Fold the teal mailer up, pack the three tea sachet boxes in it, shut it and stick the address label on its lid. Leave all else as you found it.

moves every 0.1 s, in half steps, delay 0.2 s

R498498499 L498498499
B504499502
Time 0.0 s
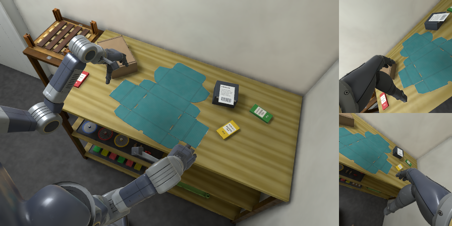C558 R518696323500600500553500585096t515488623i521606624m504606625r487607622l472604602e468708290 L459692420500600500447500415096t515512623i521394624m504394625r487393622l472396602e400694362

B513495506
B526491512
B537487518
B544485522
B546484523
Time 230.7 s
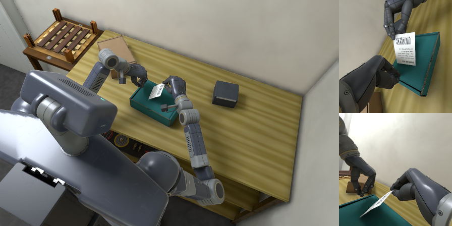C558 R510720430455562564508432573000t512542624i522547625m504549626r487547622l473549609e554732309 L480734437505600502406505466000t514458623i522449626m504450625r488449622l472447610e411737394

Rt504514495i498492497m501494497r500499500l500499500
Rt504511496i499494498m501494498
Rr500497500
L498500496
hold
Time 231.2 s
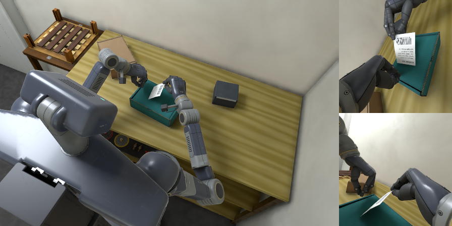C558 R511720430455563564508432573000t512542624i521547625m504549626r487547622l473549609e554732309 L480734438504600502406505466000t514458623i522449626m504450625r488449622l472447610e411737394

hold
R496496499496504502500
R496492499491510505500
R493490499486514507500
R492490504487516510500
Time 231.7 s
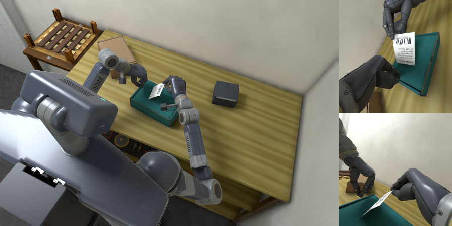C558 R510719430456564563512435575000t512542624i521547625m504549626r487547622l473549609e550735310 L480734437504600502406505466000t514458623i522449626m504450625r488449622l472447610e410737394

R486496507491512511500
R481504507496506507500 Li500502499
R484512507501502506500
R492518504502500504500
R500522497502500504500
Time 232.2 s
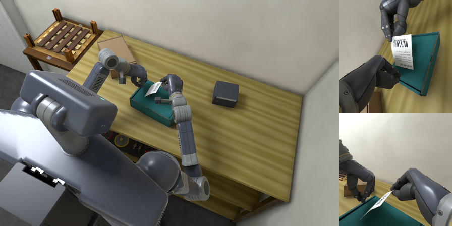C558 R507719432456565562524441577000t512542624i521547625m504549626r487547622l473549609e542740314 L480734437504600502406505466000t514458623i522450625m504450625r488449622l472447610e410737394

R506522492503500505500
R510522491503500505500
R515520489503500503500
R515520489503500503500
R515520489502500504500
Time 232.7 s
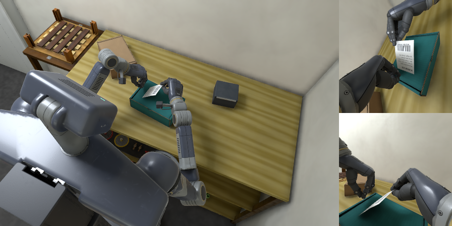C558 R509725431453561564526440576000t512542624i521547625m504549626r487547622l473549609e540742308 L480734437504600502406505466000t514458623i522450625m504450625r488449622l472447610e410737394

R513520490502500504500
R513518490503500505500
R513520490503500505500e527482481
R512522492502500504500e530480483
R509518492502500504500e526482488
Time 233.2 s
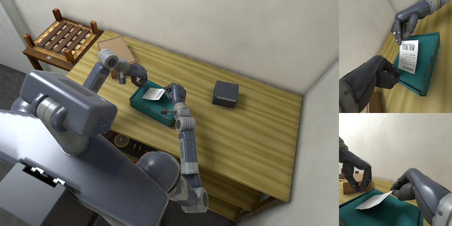C558 R513731429451557566529440574000t512542624i521547625m504549626r487547622l473549609e543740302 L480734437505600502406505466000t514458623i522450625m504450625r488449622l472447610e410737394

R507512495e521486494
R503506497e513492497
R500500497t503510497i500495498e506496499
Re502498501
hold
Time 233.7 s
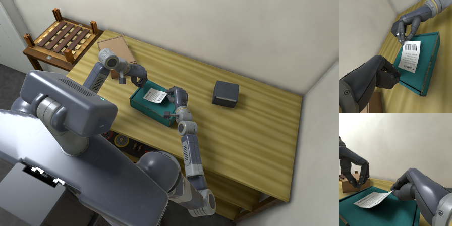C558 R515734428450556566530440574000t512542624i521547625m504549626r487547622l473549609e547738300 L480734437504600502406505466000t514458623i522450625m504450625r488449622l472447610e410737393

L500498497
R500502497t503501500i499503501m500501499r500504500l500504500 L508500494
R500504497 L515502489
R503506497t504510497i499495498m500495498r500499500l499500500 L524504484
R504506495i499493497 L531506479t501498500
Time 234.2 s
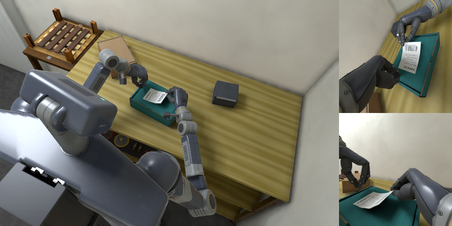C558 R515734428450556566530440574000t512541624i521548625m504550626r487550622l473551609e547737300 L482735436504600502406505466000t514458623i522450625m504450625r488449622l472447610e411737393

R504508495r500497500l500497500 L532510477
R503508497 L531512479
R500508497t504511496 L524512484
Rt504512496 L515512489i499502499
R498502499 L505510494
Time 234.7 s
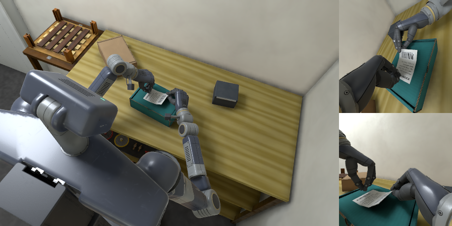C558 R516737427450556566530440574000t512541625i521547624m504548626r487547622l473549609e550735299 L490738431504600502406505466000t514458623i522449626m504450625r488449622l472447610e414738392

L500508497
L498510499
R497498497 L497512500
L497512500
L498510499
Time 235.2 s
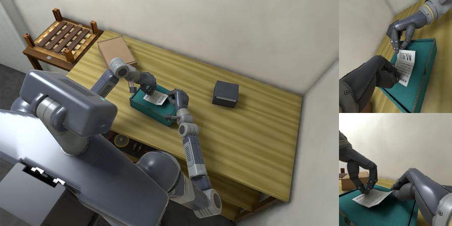C558 R516737427450556566530440574000t512541624i521547624m504548626r487547622l473549609e551734299 L491741431504600502406505466000t514458623i522449625m504450625r488449622l472447610e414739390

L498512499
Rt504515495i500494498m501495498 Lt502492497i499505498m500502499
Rt504517494i499493497m501494497 Lt503484493i499509496m500504498
Rt504518493i499492497 Lt503482492i499511496m500505498
Ri498490495 Lt503482493i498511496
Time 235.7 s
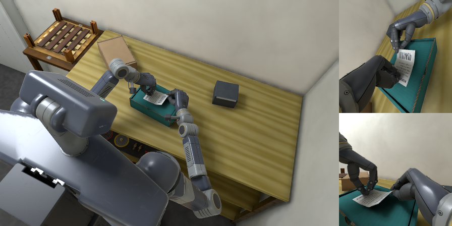C558 R516737427450556566530440574000t512542624i521548625m504548626r487547622l473549609e551734299 L492741431505600502406506466000t514457623i522450625m504451625r488449622l472447610e414739390

Lm501504498
hold
Ri500488495
L497512500
Rt504517493m501493496
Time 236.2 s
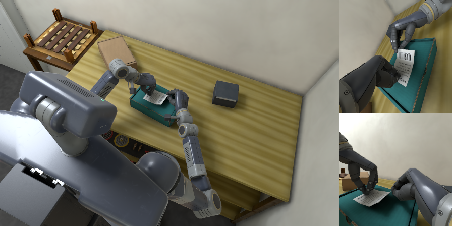C558 R516737427450556566530440574000t512542624i520549625m504549626r487547622l473549609e551734299 L491741431505600502406506466000t513455623i521451625m504450625r488449622l472447610e414739390

R500498500t503514495i499490496m501494497 Lt504484493
R499498502t502511496i499492497m500495497
hold
hold
Rt502509497i498495498m501496498
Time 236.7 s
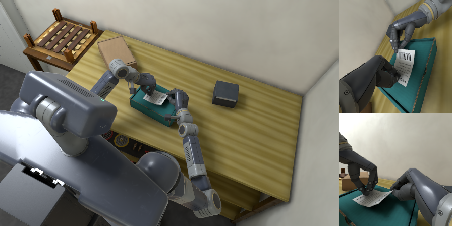C558 R516737427450556566530440574000t512542624i522547625m504548626r487547622l473549609e551734299 L491741431505600502406506467000t513455623i521451625m504451625r488449622l472447610e414739389

hold
Rt501505499i499497499m500498499
Rt500501500i501500500m499500500
Rt500499500i501501501m499501500r500502500l500502500
Rt501498500i501503501m500503500r500503500l500503500
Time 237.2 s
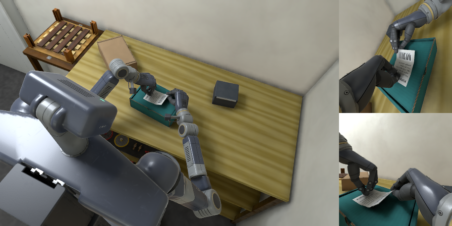C558 R516737427450556566530440574000t512541625i521548625m503549626r487547622l473549609e551734299 L491741431505600502406506467000t513455623i521451625m504451625r488449622l472447610e414739389

Rt501496500i500504501m500504500r500505500l499505500
Rt501491499i501513501m500509500r500508500l499508500
Rt502486499i500515501m501512499r500512500l499511500
Rt503486500i500511500m501509499r500511500l500509500
Rt504486500i499504499l500507500
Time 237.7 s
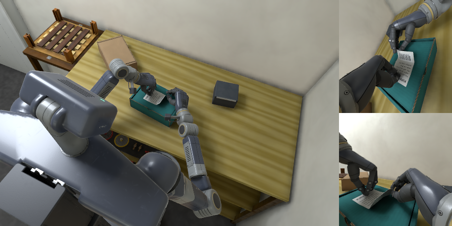C558 R516737427450556566530439574008t512536623i522559626m503558626r487556622l472558609e551734299 L491741431505600502406506467000t513455623i521451625m504451625r488449622l472447610e414739390

Rt504488502
Rt505489502
Rt503495502
R500498500t500506501
R504498498t498509500
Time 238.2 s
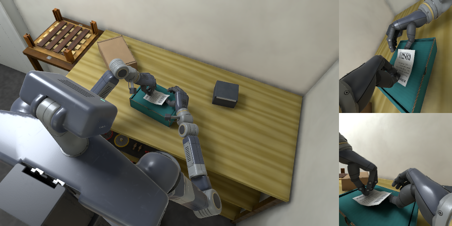C558 R516737427450556566530440574026t517521624i521563625m504563625r487563622l472565609e551734299 L491741431505600502406506467000t513455623i521451625m504451625r488449622l472447610e414739389

R505500497t499508500
R508500496
R513496497t500502500
R517494496
R520492491
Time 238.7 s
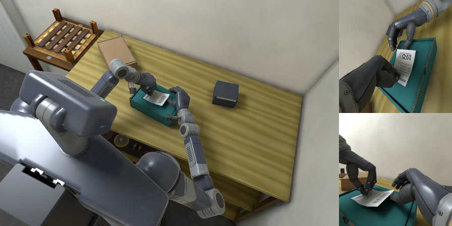C558 R518737427450556566530440574017t516531624i521563625m504563625r487563622l472565609e555731299 L491741431505600502406506466000t513455623i521451625m504451625r488449622l472447610e414739389

R526488488
R529478480500500497500
R534468468498500496500
R536460457495500493500
R535458448493500489500
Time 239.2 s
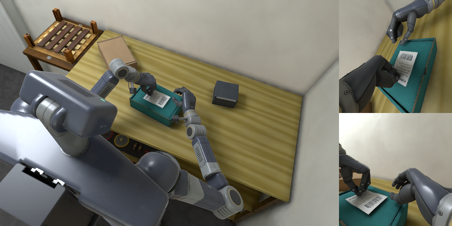C558 R526732422451557566529439574017t515531624i521563625m504563625r487563622l472565609e567714295 L491741431505600502406506466000t513455623i521451625m504451625r488449622l472447610e414739389

R533456439493500486500
R528458429490498484500
R521464431490498484500
R515472447492500488500
R507482470495500493500
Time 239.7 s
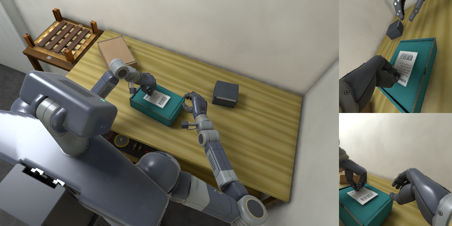C558 R535721404459568561521442579017t515531624i521563625m504563625r487563622l472565609e574686281 L491741431505600502406506466000t513455623i521451625m504451625r488449622l472447610e414739389

R502492488
R498498499
hold
hold
hold
